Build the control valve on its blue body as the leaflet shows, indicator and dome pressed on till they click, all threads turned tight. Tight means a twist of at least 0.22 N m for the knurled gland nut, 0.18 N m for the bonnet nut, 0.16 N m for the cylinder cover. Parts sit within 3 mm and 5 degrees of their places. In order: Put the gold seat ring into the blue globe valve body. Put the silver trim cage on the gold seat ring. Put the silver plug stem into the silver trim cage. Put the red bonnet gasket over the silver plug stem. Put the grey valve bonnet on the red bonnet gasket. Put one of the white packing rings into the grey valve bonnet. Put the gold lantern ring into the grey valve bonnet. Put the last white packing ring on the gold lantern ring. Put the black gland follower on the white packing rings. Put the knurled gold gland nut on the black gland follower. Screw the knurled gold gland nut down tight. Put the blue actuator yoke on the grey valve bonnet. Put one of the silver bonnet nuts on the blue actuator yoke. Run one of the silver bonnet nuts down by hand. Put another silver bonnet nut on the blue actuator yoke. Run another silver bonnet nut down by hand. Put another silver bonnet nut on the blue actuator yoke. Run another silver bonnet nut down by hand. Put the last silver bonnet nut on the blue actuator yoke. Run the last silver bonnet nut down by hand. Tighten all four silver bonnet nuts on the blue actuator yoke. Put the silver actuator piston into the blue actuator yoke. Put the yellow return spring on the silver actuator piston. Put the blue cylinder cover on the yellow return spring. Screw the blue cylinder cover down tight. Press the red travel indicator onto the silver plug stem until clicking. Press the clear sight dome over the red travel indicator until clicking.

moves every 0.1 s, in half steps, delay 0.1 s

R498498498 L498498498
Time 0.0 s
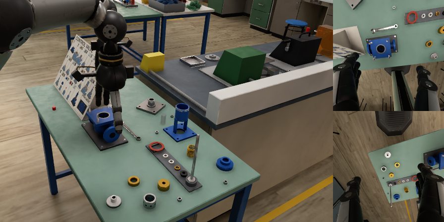C531 R470610432500600500463500593126t500425645i523574647m500574647r477574647e440530360 L453621516500600500536500407126t500576645i523426647m500426647r477426647e378540530

R498496498 L498494498
R498486498e502488504 L498486498e504488498
R498474498e504474504 L498474498e504474500
R498462498e504464504 L498462498e504464500
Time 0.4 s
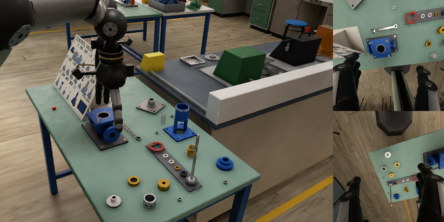C531 R470608431499600500463500593126t500425645i523574647m500574647r477574647e440529360 L453619516500600499536500407126t500576645i523426647m500426647r477426647e378538529

R496454498e500460504 L496452498e504460496
R498448500e496458506 L498446500e502458494
R498452500e498460506 L498452498e504458496
R498456498e502460504 L498458498e506460498
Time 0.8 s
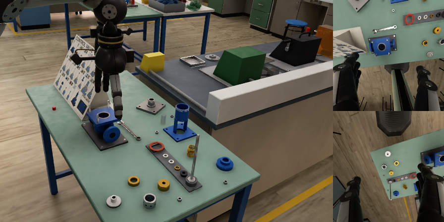C531 R470598432500600500463500593126t500425645i523574647m500574647r477574647e440520360 L453608516500600499536499407126t500576645i523426647m500426647r477426647e378530529

R498460498e504460502 L498460500e506462498
R498458498e502460504 L500458500e504460498
R498460498e502462504 L498458498e504460498
R498458498e502460504 L498458498e504460498
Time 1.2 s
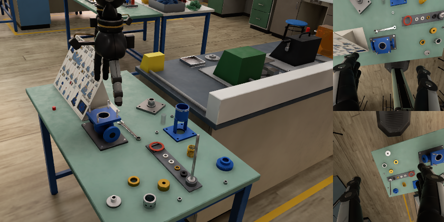C531 R470589431499600499463500593126t500425645i523574647m500574647r477574647e440511360 L453599516500600499536500407126t500576645i523426647m500426647r477426647e378520529

R498458498e502460504 L498458498e506460498
R498460498e504462504 L498460498e506462500
R498460498e504462504 L498460498e506462500
R498458500e502460504 L498458498e504460498
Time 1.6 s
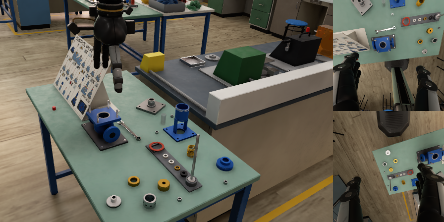C531 R470580431499600499463500593126t500425645i523574647m500574647r477574647e440502360 L453590516500600499536500407126t500576645i523426647m500426647r477426647e378511529

R498458500e502460504 L498458498e504460498
R498460498e504460502 L496458498e504460500
R496468498e508464502 L496468498e506464502
R498480498e508476502 L498480498e508476502
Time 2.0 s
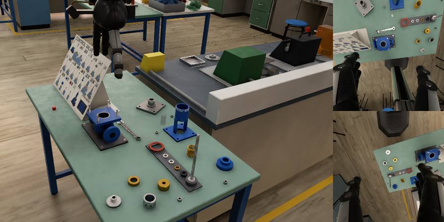C531 R470571432500600500463500593126t500425645i523574647m500574647r477574647e440493360 L453582516500600500536500407126t500576645i523426647m500426647r477426647e378502529

hold
hold
hold
hold
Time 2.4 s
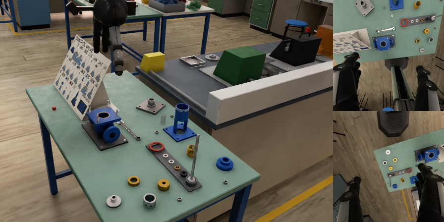C531 R470570432499600500463500593126t500425645i523574647m500574647r477574647e441490360 L453580516500600499536500407126t500576645i523426647m500426647r477426647e379499530

hold
R496498498 B501501501
B505508506
B513519514
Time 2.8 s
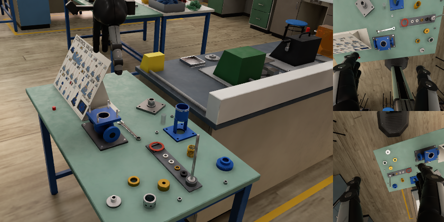C531 R470570432500600500463500593126t500425645i523574647m500574647r477574647e441490360 L452580516500600500537500407126t500576645i523426647m500426647r477426647e378499530

B521531523
B526540530
B530548535
B531550537
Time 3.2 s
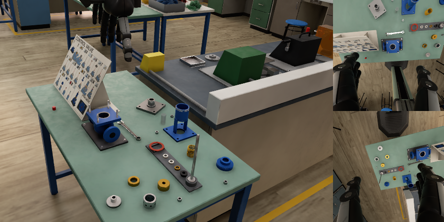C531 R472570458499600500456500590126t500425645i523574647m500574647r477574647e447490381 L448580541500600500544500410126t500576645i523426647m500426647r477426647e374499546

B531550537
B529545534
B525538529
B518528521
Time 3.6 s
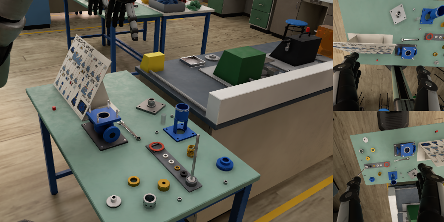C531 R470570497500600499446501584126t500425645i523574647m500574647r477574647e454490416 L437580576500600499553499415126t500576645i523426647m500426647r477426647e363499573

B511517513
hold
hold
hold
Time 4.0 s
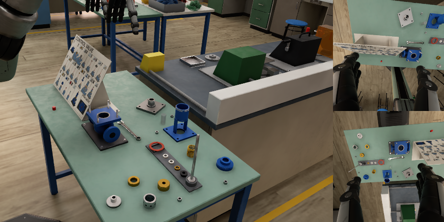C531 R469570508500600499443501582126t500425645i523574647m500574647r477574647e456490430 L434580586500600499556499417126t500576645i523426647m500426647r477426647e358499583

hold
hold
hold
hold
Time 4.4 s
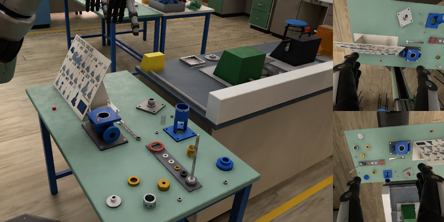C531 R469570506500600500444500583126t500425645i523574647m500574647r477574647e456490430 L434580585500600500556500417126t500576645i523426647m500426647r477426647e358499583

hold
hold
hold
Ri500501500r500501500
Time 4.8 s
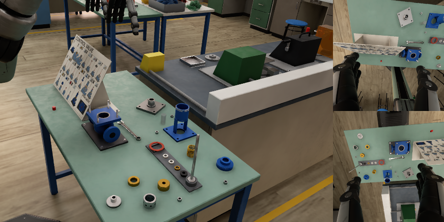C531 R469570507500600499444500583126t500425645i523574647m500574647r477574647e456490430 L434580585500600499556500417126t500576645i523426647m500426647r477426647e358499583

Ri500507497r500507497
Ri500516492r500516492
Ri500519489r500519489
Ri500514492r500514492
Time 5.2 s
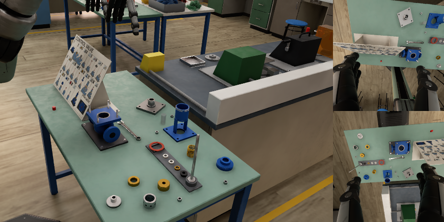C531 R469570507500600499444500583126t500425645i523583643m500574647r477583643e456490430 L434580585500600499556500417126t500576645i523426647m500426647r477426647e358499583

Ri500515489r500515489
Ri500512491r500512491
hold
Ri500504497r500504497
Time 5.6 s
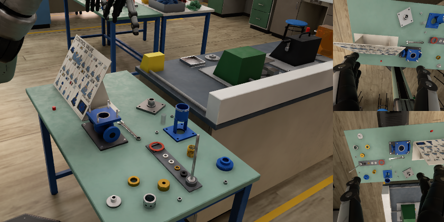C531 R469570507500600499444500583126t500424645i523601631m500574647r477601631e456490430 L434580585500600499556500417126t500576645i523426647m500426647r477426647e358499583

Li500499500r500499500
Li500494497r500494497
Li500484492r500484492
Li500480489r500480489
hold
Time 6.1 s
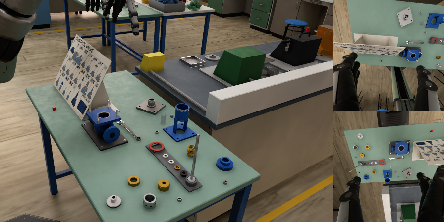C531 R469570507500600499444500583126t500424645i523603629m500574647r477603629e456490430 L434580585500600499556500417126t500576645i523421644m500426647r477421644e358499583

Li500487491r500487491
Li500490492r500490492
hold
hold
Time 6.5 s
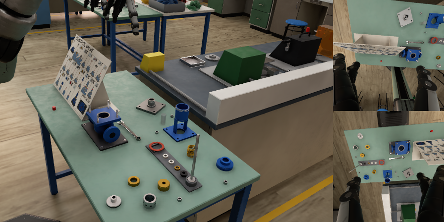C531 R469570507500600499444500583126t500424645i523603629m500574647r477603629e456490430 L434580585500600499556500417126t500576645i523402633m500426647r477402633e358499583

R503540478t500502500m500498500 L480530503496464504500t500497500m500503500
R510580458t500506500m500494500 L460562508492426508500t500494500m500506500
R514596453t500509500m500491500 L453574512490414510500t500491500m500509500
R514594453502500500500t500511500m500490500e544542466 L453572512488414507500t500490500m500510500
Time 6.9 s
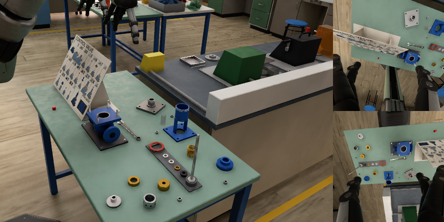C531 R470578502500600499443500582126t500427645i523603629m500571647r477603629e461494427 L430587586498600496576499435126t500573645i523398629m500429647r477398629e357504588

R510594452t500510500m500490500e538540468 L449572512486414505500t500490500m500511500
R508592452t500508500m500489500e539546472 L447572509486414501500t500491500m500511500
R508592452t500506499m500489499e549566472 L449570510486414499500m500511500
R510592452t500506499m500489499 L453566510486418499500t500494500m500511500
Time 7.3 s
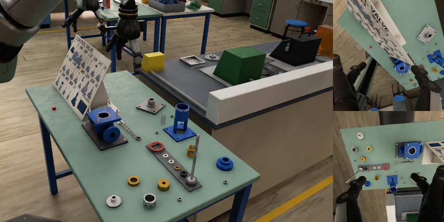C531 R473599493499600500444500583103t500438646i523603629m500559647r477603629e470503419 L420603589500599484600499495102t500562646i523398629m500442647r477398629e345518600

R514592453502500500500t500506500m500489500e541570472 L462556506490432498500t500494500m500511500
R514594451t500507500m500489500e540576468 L468546504492446498500t500493499m500511500
R512592451t500508500m500489500e536580468 L480528501494462498500t500492499m500511500
R512592451t500509500m500495500e529580469 L486516499496478498500t500492499m500512500
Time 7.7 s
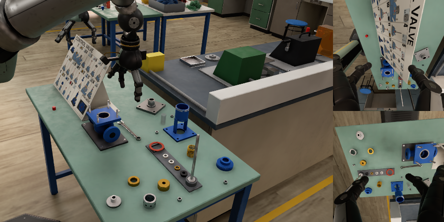C531 R476620483499600501444499583084t500444645i523603629m500546647r477603629e480519412 L411616591512597479588500547083t500555646i523398629m500455647r477398629e329532606

R512592451t500509500m500495500e524582467 L494506498500490498500t500491500m500510500
R512594451t500509499m500496500e518580465 Lt500491500m500505500
R512594451502500500500t500509499e510580462 Lt500491500m500504500
R512592453t500509500e504580462 Lt500491500
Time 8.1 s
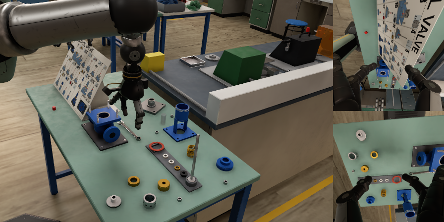C531 R479641472499600501444498583068t500453645i523603629m500539646r477603629e485537404 L410619591515597479583499556063t500547645i523398629m500466647r477398629e325535606

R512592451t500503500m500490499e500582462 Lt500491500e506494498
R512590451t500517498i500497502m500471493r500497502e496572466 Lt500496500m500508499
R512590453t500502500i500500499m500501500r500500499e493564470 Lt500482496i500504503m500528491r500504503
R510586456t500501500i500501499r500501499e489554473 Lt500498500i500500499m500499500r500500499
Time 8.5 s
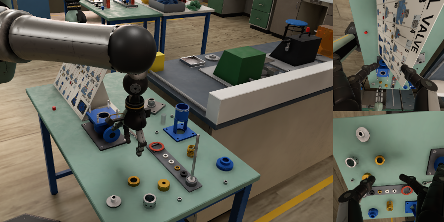C531 R483662462498600502444497583049t500461645i523602630m500528645r477602630e485554396 L410618591515597479583499556051t500538645i523398629m500469647r477398629e325535606

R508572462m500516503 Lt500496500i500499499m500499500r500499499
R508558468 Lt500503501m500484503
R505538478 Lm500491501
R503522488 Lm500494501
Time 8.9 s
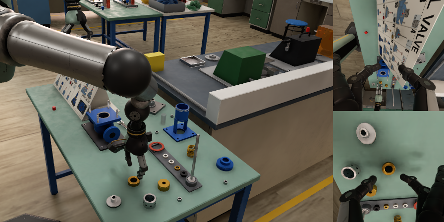C531 R485679454498600502444497583054t500463645i523603629m500535646r477603629e483563391 L410619591515597479583499556040t500532645i523398629m500474646r477398629e325534606

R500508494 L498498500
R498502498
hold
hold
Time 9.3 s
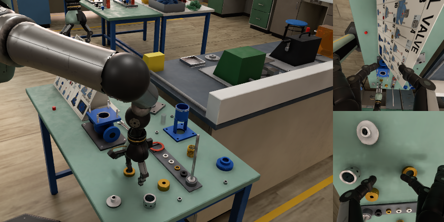C531 R486682453499600503444497583055t500463645i523603629m500535646r477603629e483565391 L410619591515597479583499556047t500533645i523397629m500468647r477397629e325534606

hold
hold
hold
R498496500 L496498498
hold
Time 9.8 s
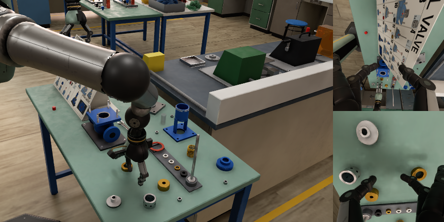C531 R486682453499600503444497583055t500463645i523603629m500535646r477603629e483565391 L410619591515597479583499556047t500533645i523397629m500468647r477397629e325534606

hold
hold
R484496533500502502500
R473494567
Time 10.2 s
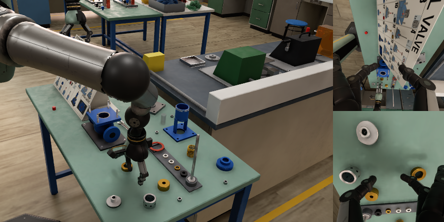C531 R485682453499600503444497583055t500463645i523603629m500535646r477603629e483565391 L409619591515597479583499556047t500533645i523397629m500468647r477397629e325535606

R470494575e525506569
R473498565e521502569
R475500553
R480502539502500500500
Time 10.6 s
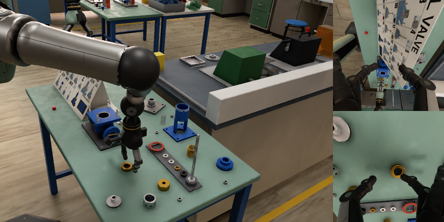C531 R479681469498600502444497583055t500463645i523603629m500535646r477603629e488566405 L410619591515597479583500556047t500533645i523397629m500468647r477397629e325535606

R485502523
R491500514
R496500506 L498498498
hold
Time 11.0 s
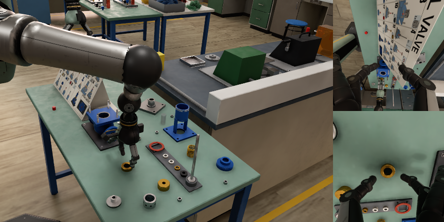C531 R476681474497600503444496583055t500463645i523603629m500535646r477603629e489567411 L409618591515597479583499556047t500533645i523397629m500468647r477397629e325535606

hold
hold
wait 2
R498516496
R498532492500500498500
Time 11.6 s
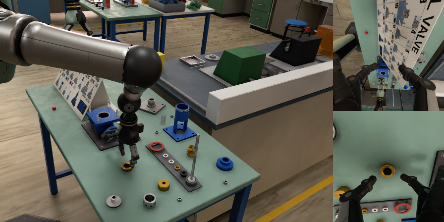C531 R476682474497600503444496583055t500463645i523603629m500535646r477603629e489567411 L409618591515597479583499556047t500533645i523397629m500468647r477397629e325535606

R498532492
R498524496
R498518500
R498514500
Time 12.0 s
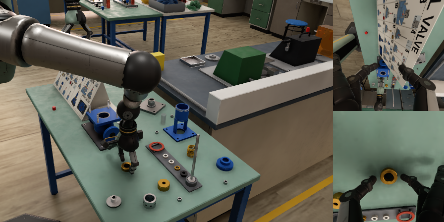C531 R476689473498600503444496583055t500463645i523603629m500535646r477603629e489571412 L409619591515597479583499556047t500533645i523397629m500468647r477397629e325535606

hold
R500504498
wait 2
R498498498t500501501m500499500
R498494498t500504500m500495500
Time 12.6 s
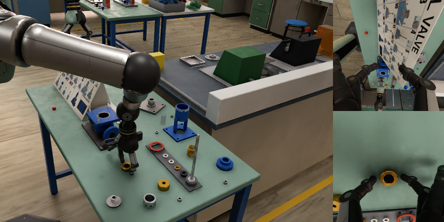C531 R476690473499600502444497583055t500463644i523603629m500535646r477603629e489572413 L409619591515597479583499556047t500533645i523397629m500468647r477397629e325535606

Rt500505500
Rt500505500m500495500
Rt500505500m500495500
Rt500505500m500495500
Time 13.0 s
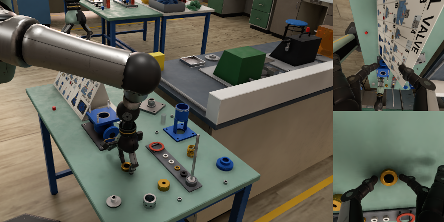C531 R476689473498600503444497583047t500466645i523603629m500531646r477603629e489572412 L409619591515597479583500556047t500533645i523397629m500468647r477397629e325535606

Rt500505500m500495500
Rt500505500m500495500
Rt500505500m500501500
Rt500502500i500499501m500496499r500499501 L498498498
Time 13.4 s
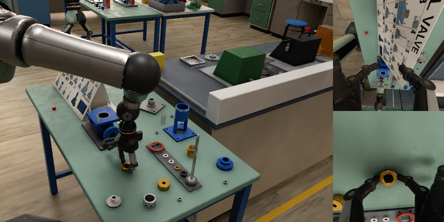C531 R476689473498600503444496583038t500471645i523603629m500527647r477603629e489572412 L409619591515597479583499556047t500533645i523397629m500468647r477397629e325535606

Rt500505499i500496503m500491498r500496503
Rt500507498i500494505m500484496r500494505
Ri500494505m500486496r500494505
Rt500509498i500494505m500485496r500494505
Ri500494505m500486496r500494505
Ri500493505r500493505
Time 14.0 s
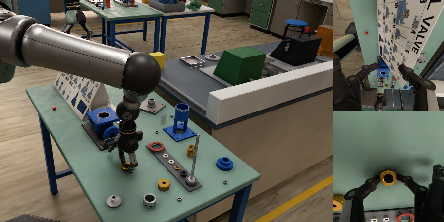C531 R476689473498600503444496583036t500472645i523597634m500526646r477597634e489572412 L409618591515597479583499556047t500533645i523397629m500468647r477397629e325535606

Ri500493505r500493505
R498494500
R498488500i500494504r500494504
R500480498
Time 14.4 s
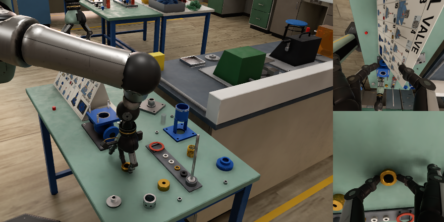C531 R476689473498600503444496583036t500472645i523589640m500526646r477589640e489572412 L409618591515597479583499556047t500533645i523397629m500468647r477397629e325535606

R498474498
R498476498
R500484498e502486504
hold
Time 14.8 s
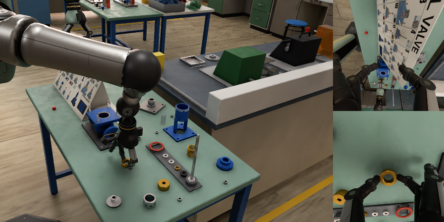C531 R476684473498600503444496583036t500472645i523585642m500526646r477585642e489569410 L409618591515597479583499556047t500533645i523397629m500468647r477397629e325535606

R498496500
hold
hold
R493470516
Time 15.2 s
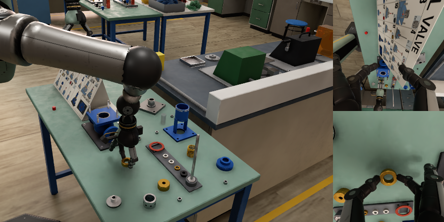C531 R476684473498600503444497583036t500472645i523585642m500526646r477585642e489568411 L409619591515597479583500556047t500533645i523397629m500468647r477397629e325535606

R488440535
R484420549
R477414555
R473414559e505454556 Le506500500
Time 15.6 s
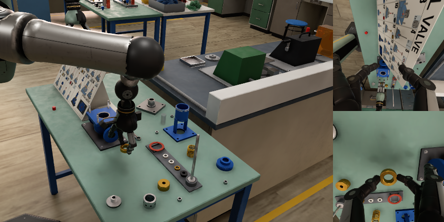C531 R473670481498600503444496583036t500472645i523585643m500526646r477585643e490563415 L409618591515597479583499556047t500533645i523397629m500468647r477397629e325535606

R467416564500500498500
R461426570
R454438574
R448458580
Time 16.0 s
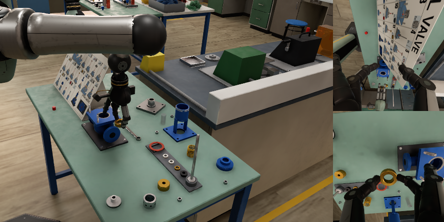C531 R465654496499600503444497583036t500472645i523585643m500526646r477585643e490554428 L409618591515597479583499556047t500533645i523397629m500468647r477397629e325535606

R442478587e481474609
R442506585e473478613
R444524583e467502609
R451540570
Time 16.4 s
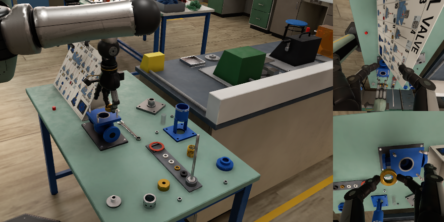C531 R453651515499600502444498583036t500472645i523585643m500526646r477585643e486549451 L409619592515597479583499556047t500533645i523397629m500468647r477397629e325535606

R461546554
R479538529502500498500
R494524508
hold
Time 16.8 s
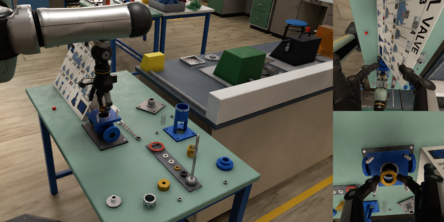C531 R445660525500600502444498583036t500472645i523585643m500526646r477585643e481555466 L409619592515597479583500556047t500533645i523397629m500468647r477397629e325535606

R500500494
hold
hold
hold
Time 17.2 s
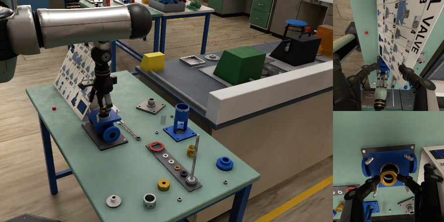C531 R446661525500600503444497583036t500472645i523585643m500526646r477585643e481556466 L409618591515597479583499556047t500533645i523397629m500468647r477397629e325535606

hold
hold
hold
R500498496
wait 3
R496504498
R494512500
